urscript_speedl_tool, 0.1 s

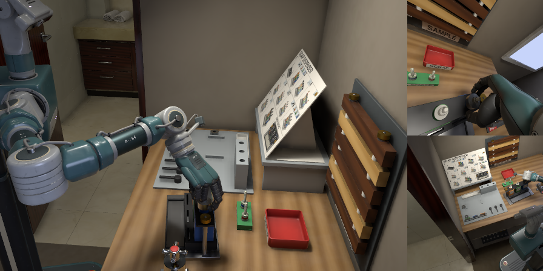R 15 598 762, 0 100 0, 78 0 -62, 41, tips 15 19 124, 24 75 125, 6 75 125, -9 40 61, -22 40 56. Base. Camera 750, 1 47 88, 100 -2 0

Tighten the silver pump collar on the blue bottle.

speedl(in_tool([0.008, -0.002, 0.004, 0.02, 0.00, -1.30]), a=5)
rq_move(145)
set_thumb([0.000, 0.000, 0.000])
set_index([0.000, 0.000, 0.000])
set_middle([0.000, 0.000, 0.000])
set_ring([0.000, -0.001, 0.016])
set_little([0.000, 0.000, 0.000])
set_base([0.000, 0.000, 0.00])
